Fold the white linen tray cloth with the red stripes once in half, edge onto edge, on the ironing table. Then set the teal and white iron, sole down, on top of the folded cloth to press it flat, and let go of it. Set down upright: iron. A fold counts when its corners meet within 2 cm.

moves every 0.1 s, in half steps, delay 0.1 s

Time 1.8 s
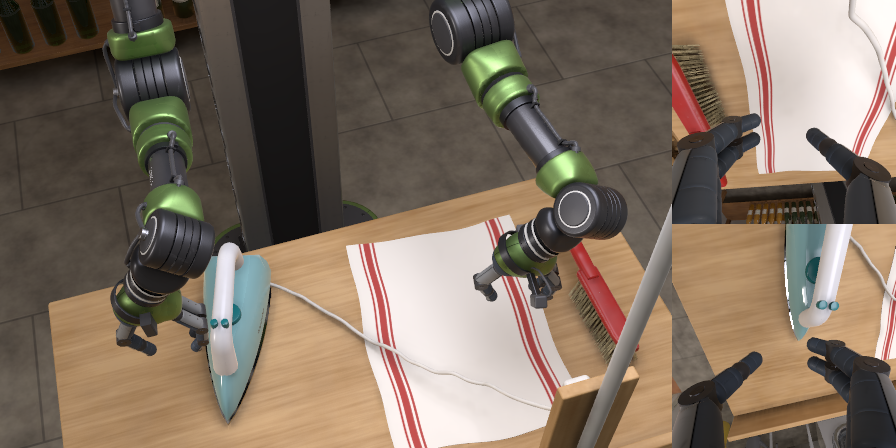C552 R428779413508600504597491524046t500469645i512532646m488532646e418734497 L552795441498599511401500488052t500535645i512466647m488466647e537724514

R640496546491424499500 L504484519495420492500
R641498547491424499500i500502500m500502500 L506488520495418492500
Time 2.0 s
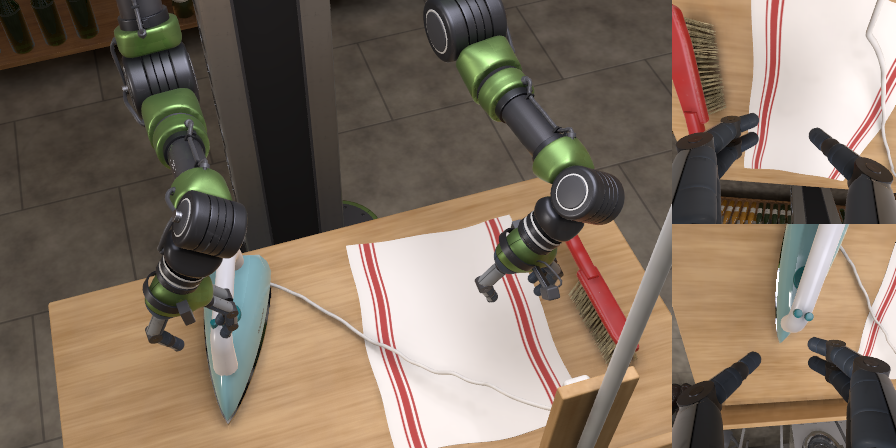C552 R439779416507600504590492542053t500465645i512535647m488535647e420735501 L553794442498600510405501467055t500536645i512465647m488465647e535728520

R641498547491424499500 L507494522495418492500
R641500547493424500500 L507500522495418492500
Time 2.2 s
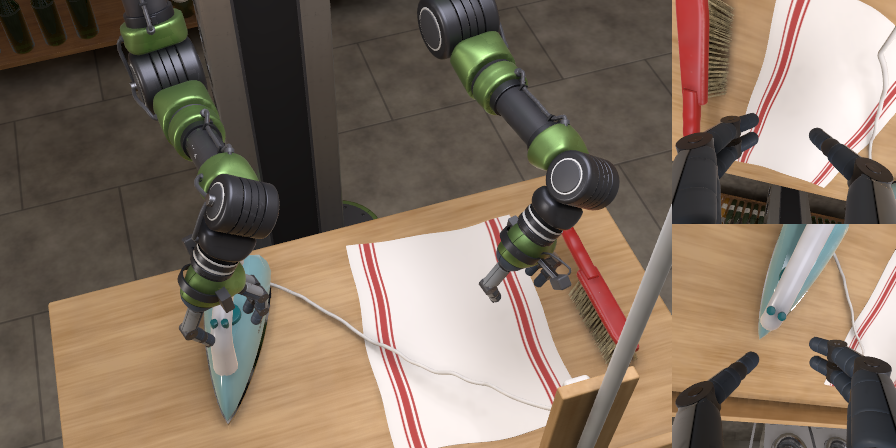C552 R452779421506600503577493564055t500463646i512536647m488536647e423737506 L553793443498600508418503444055t500537645i512464647m488464647e532733528

R641504547492424502500 L506508520495418492500
R641508547493424503500 L505512518494418494500
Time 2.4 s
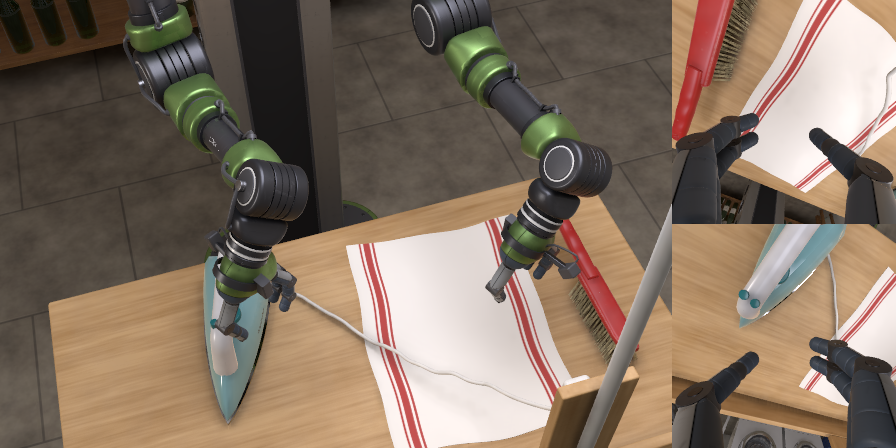C552 R460779423505600503567495574055t500463646i512536647m488536647e424737507 L554793445499600507428504431055t500537645i512464647m488464647e531734530

R640520546494424501500 L503516517496420495500
R635534545494424501500 L503518514496420495500
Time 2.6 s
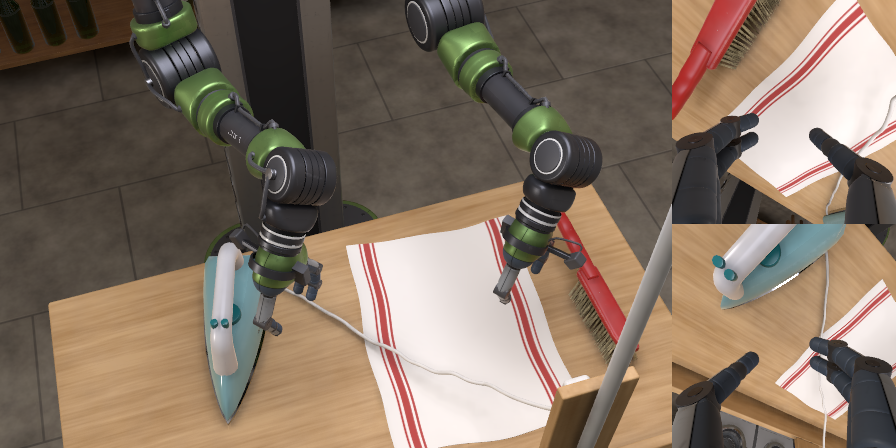C552 R471779426504600502551497586055t500463646i512536647m488536647e426737509 L554794446499600506444504417055t500537645i512464647m488464647e529736535

R630552542497424501500 L502520511496420495500
R622568539497424501500 L501520510494418494500
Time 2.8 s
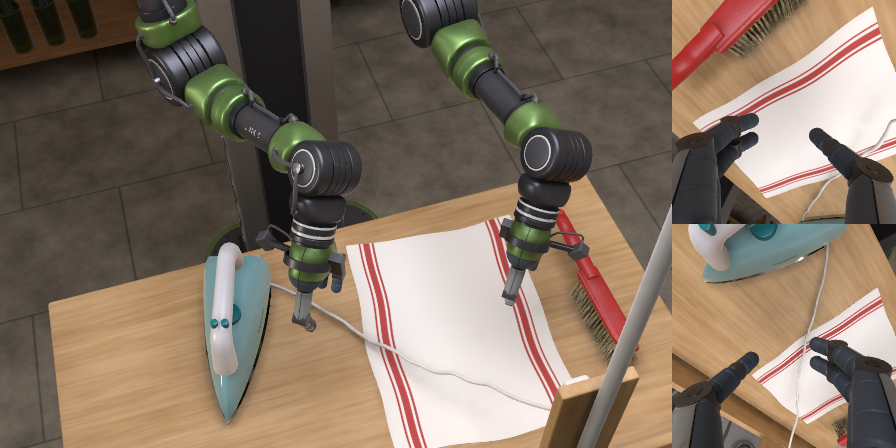C552 R481782430503600501532498595055t500463646i512536647m488536647e429737511 L555796447499600505463504407055t500537645i512464647m488464647e527737539

R608578535497428501500 L500520507493422496500
R592582531497434501500 L498516506493428496500
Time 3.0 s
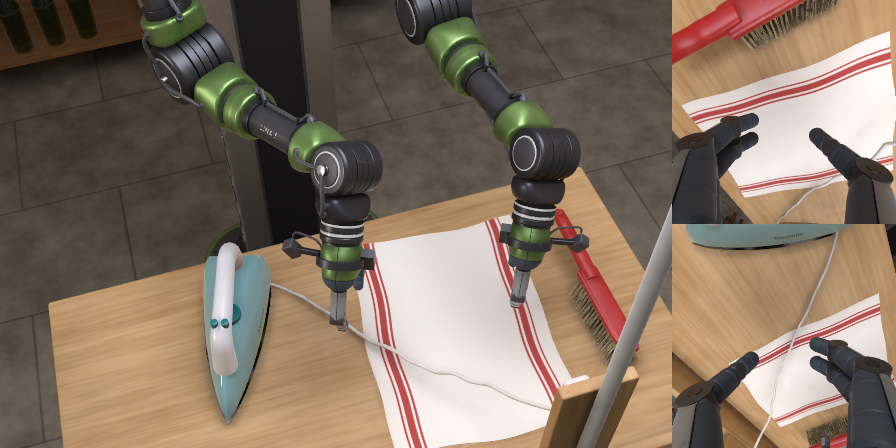C552 R490787433502600501513498599055t500463646i512536647m488536647e431736511 L555797447499600504483504402055t500537645i512464647m488464647e525738542

R570574524497446501500 L499514504494442498500
R548558517497462501500 L498510503494458498500
